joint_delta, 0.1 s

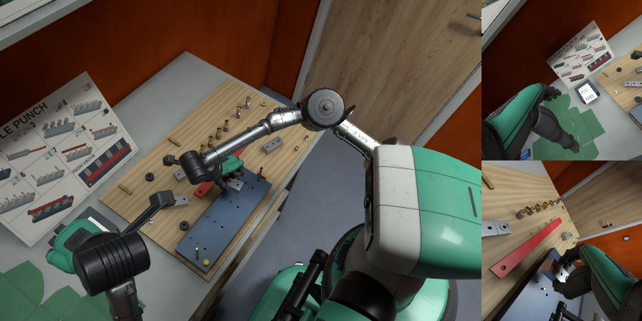R joints 120 2 -116 73 109 -115 136, 474 -49 949, -33 -7 -94, 15 -99 2, 25, tips 15 27 124, 24 67 125, 6 67 125, -10 42 56, -22 41 51. L joints 104 60 -41 96 76 -110 26, 491 339 1221, 0 0 -100, -100 0 0, 96, tips 15 12 123, 21 -106 124, 4 -106 125, -13 -107 122, -28 -104 102. Torso joints 208. Base. Camera 228 393 1813, 25 -50 -83, -83 -55 8

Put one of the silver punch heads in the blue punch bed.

R488477493489568504597485t502521493i499489497m500489496r500500500l501500501 L502498500499499499500500 T499 B500500500
